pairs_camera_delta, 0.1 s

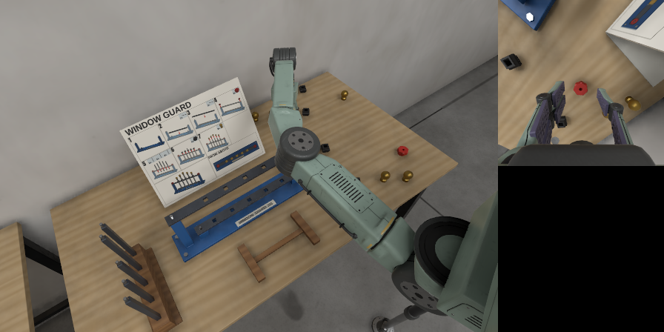R 135 -181 1098, 10 60 79, -95 -17 25, 56. Base. Camera 874, -9 -60 -80

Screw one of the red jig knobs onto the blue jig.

position x=+9 y=-2 z=+28 rotation rx=+0.1 ry=-2.1 rz=-2.2 | base forward=+0 left=+0 turn_left=+0.0
